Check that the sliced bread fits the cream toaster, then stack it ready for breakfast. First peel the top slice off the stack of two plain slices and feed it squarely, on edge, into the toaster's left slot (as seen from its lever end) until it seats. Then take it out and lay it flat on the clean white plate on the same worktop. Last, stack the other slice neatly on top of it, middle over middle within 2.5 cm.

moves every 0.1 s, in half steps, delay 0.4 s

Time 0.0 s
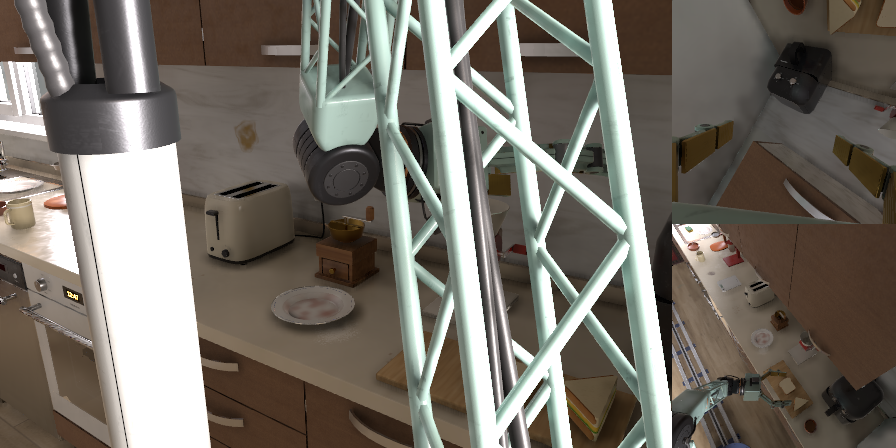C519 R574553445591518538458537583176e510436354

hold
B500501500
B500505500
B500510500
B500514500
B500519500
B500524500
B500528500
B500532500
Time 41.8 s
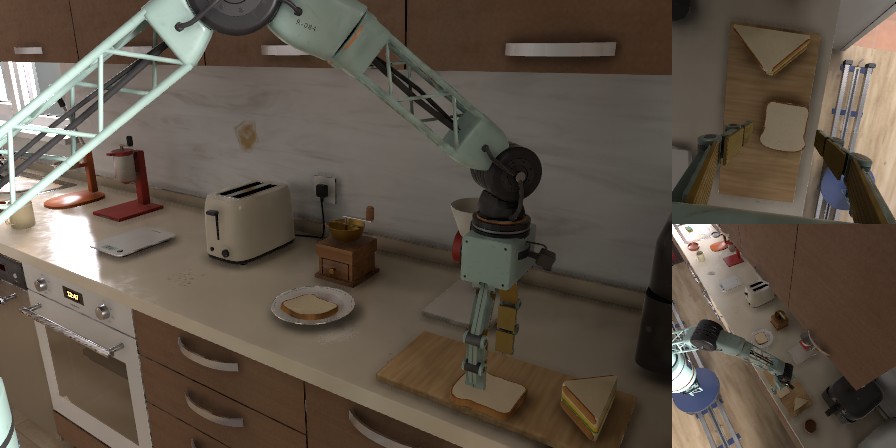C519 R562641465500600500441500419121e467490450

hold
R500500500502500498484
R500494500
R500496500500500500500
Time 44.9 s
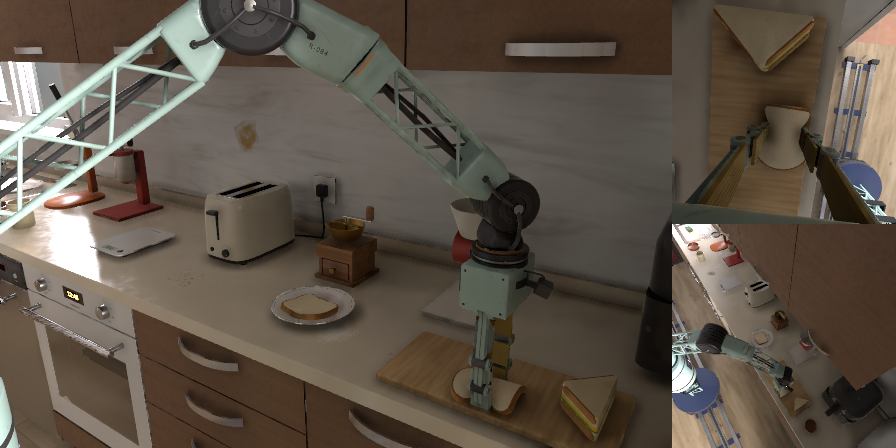C519 R562652465500600500439500420060e470495450

R475442527
R453458552
R438476567498502500500
R431490573
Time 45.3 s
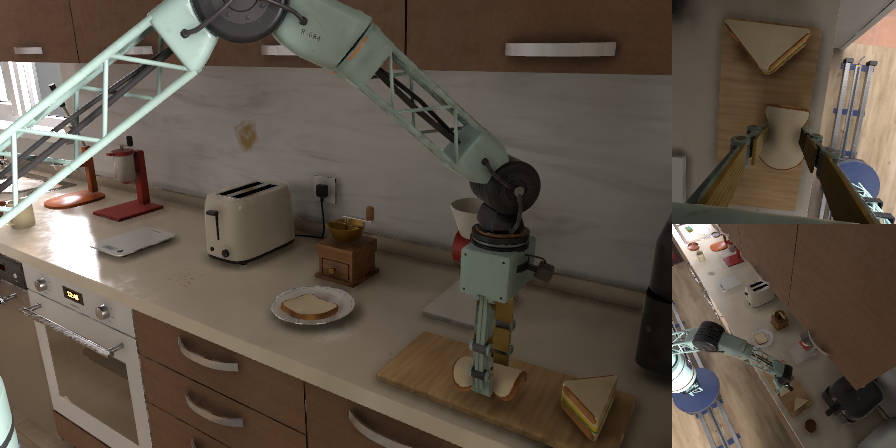C519 R561641465500600500439500420060e465489449

R429498575
R429498577
R429498575501502504500
R429498575
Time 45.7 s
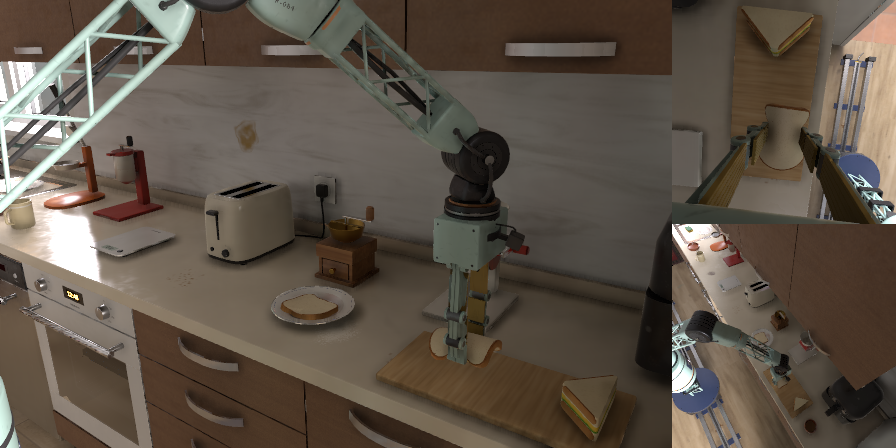C519 R549635478501600500439501421060e456479457

R429498575
R427498577503500504500
R427498577
R429498575502502502500
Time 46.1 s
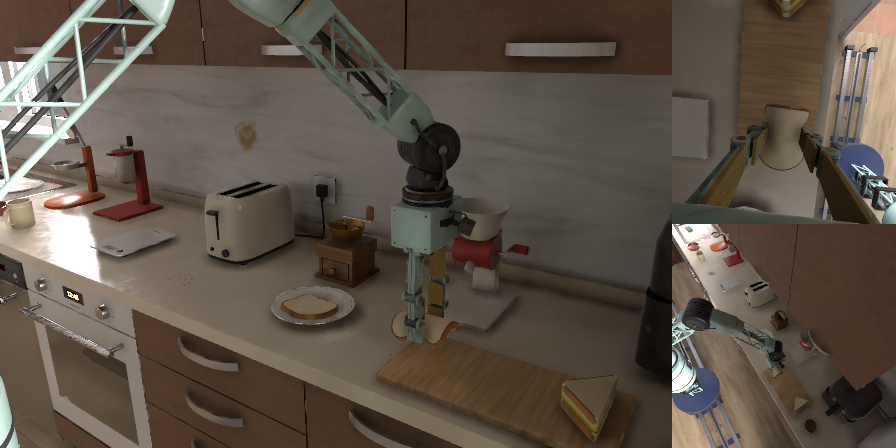C519 R533635495501600499438500422060e447473467

R429498575
R429498575
R431498576
R429500577501502504500
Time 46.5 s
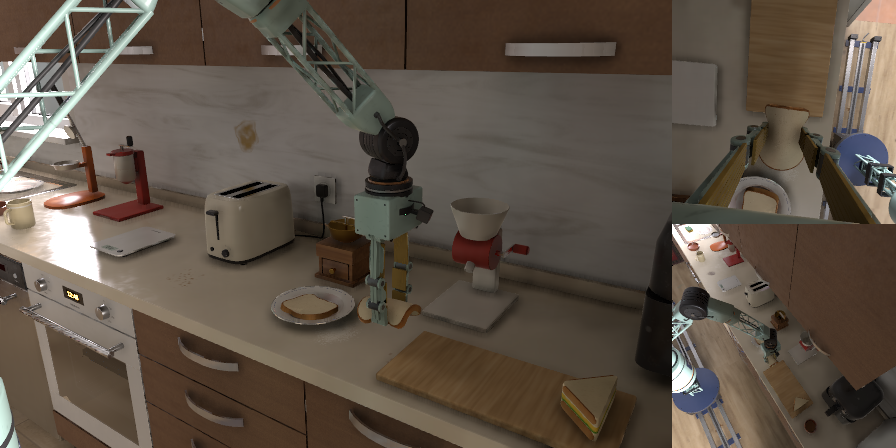C519 R518634512502600499437501422060e438469476

R429500575
R429504575
R434506570503500504500
R441510564
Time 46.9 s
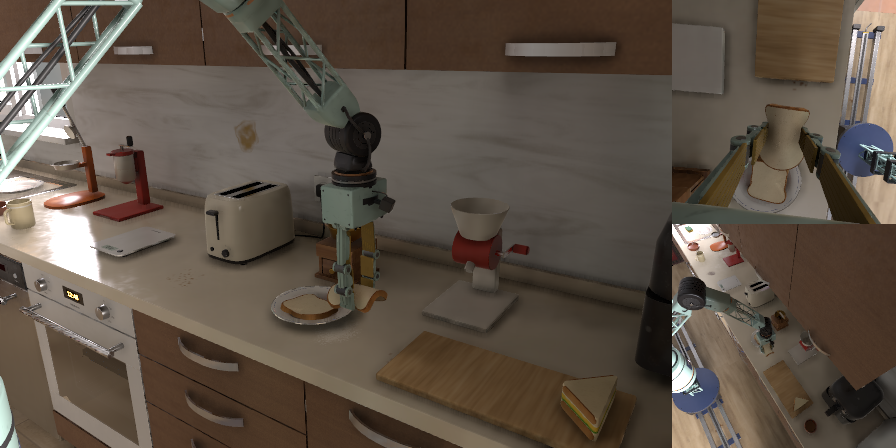C519 R502634529502600499436500423060e430466486

R446514559
R449516555
R459514543
R471510530
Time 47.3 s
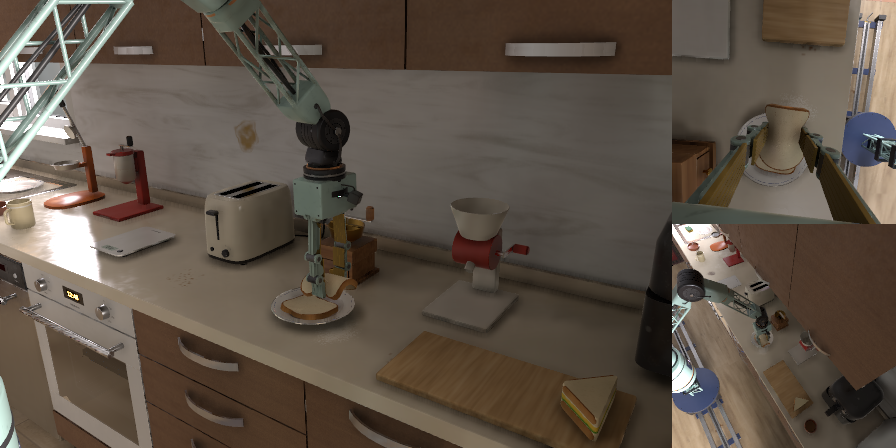C519 R488635544501600499436500423060e422465495

R487506515
hold
R500500500
hold
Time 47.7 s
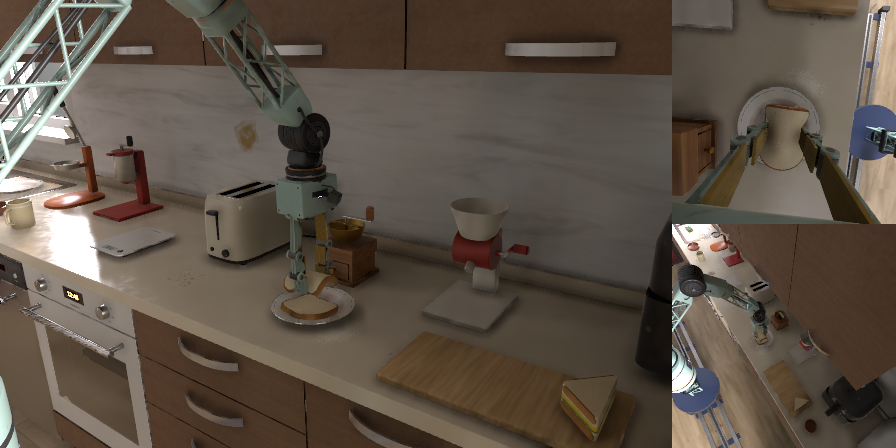C519 R479638554501600499436500423060e419466502

hold
R502514500
R502528500500500500503
R500532500
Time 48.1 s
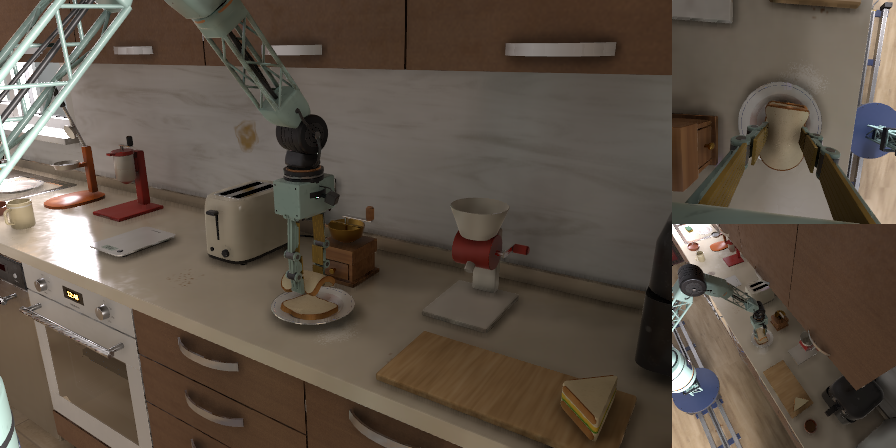C519 R478639554500600500436500423060e419466502

R500524498500500500507
R500518500
R500518500502500500510
R500514500
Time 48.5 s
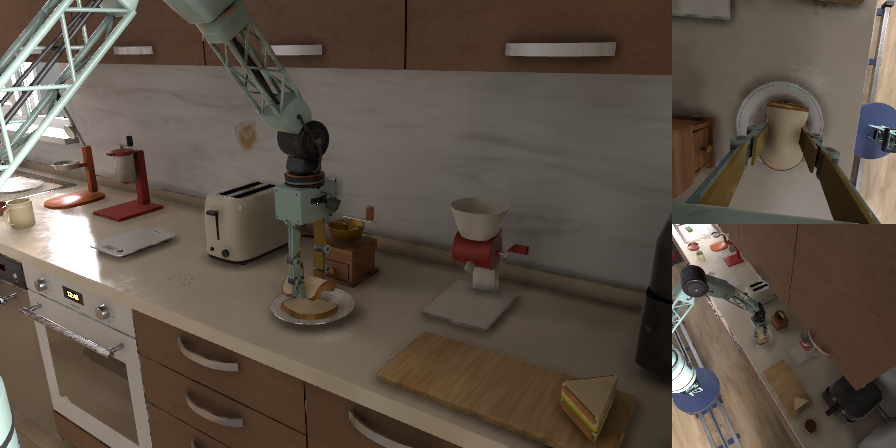C519 R478644554500600500436499423063e421469504

R500510500500500500513
R500510500
R500508500500500500515
R500506500
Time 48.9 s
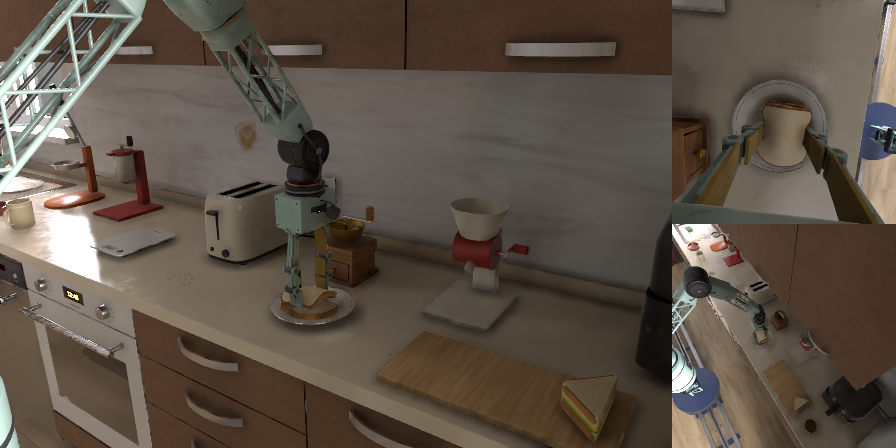C519 R478647554500600500436500423078e423471505

R500504500500500498522
hold
R500500500500500500500
hold
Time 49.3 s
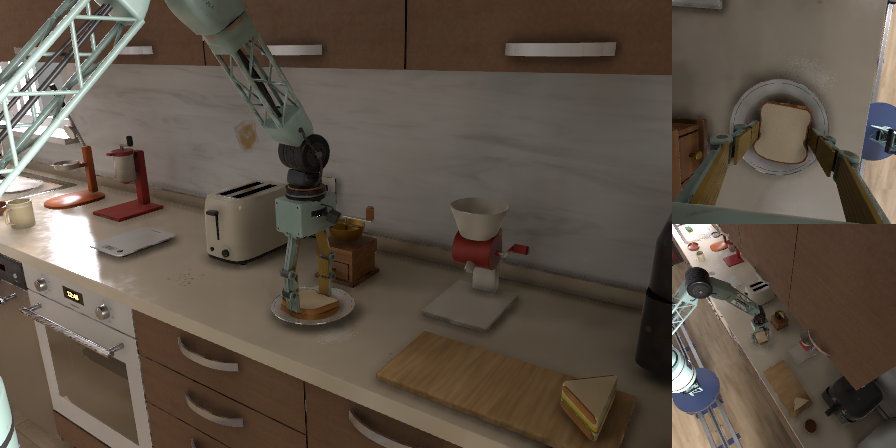C519 R478649554500600500436500423102e424472505

hold
hold
R500480500
R498460498500500500504
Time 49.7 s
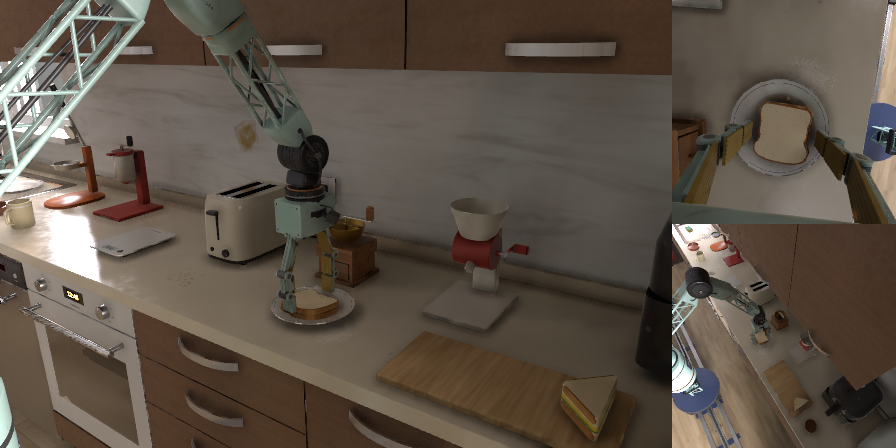C519 R478650554500600500436500423120e423472506

R495446493
R491448487500500500505
R486440478
R478432470
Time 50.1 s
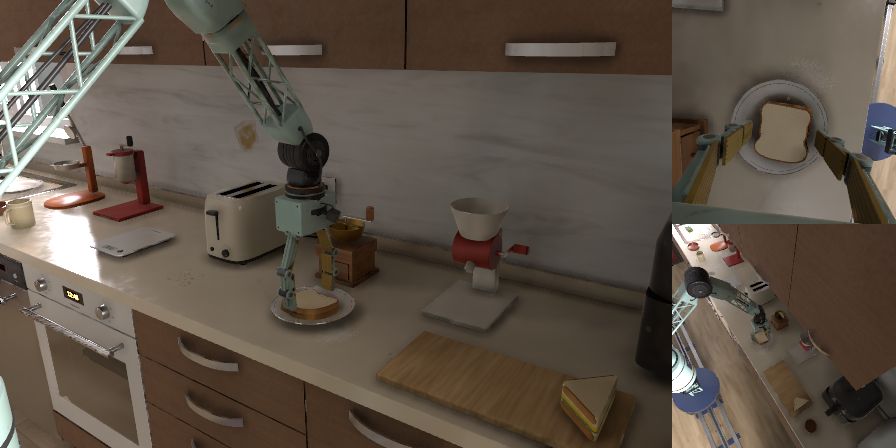C519 R478645554500600500436500423122e421470504

R475434468
R478442470498500502503
R483456477
R489470484
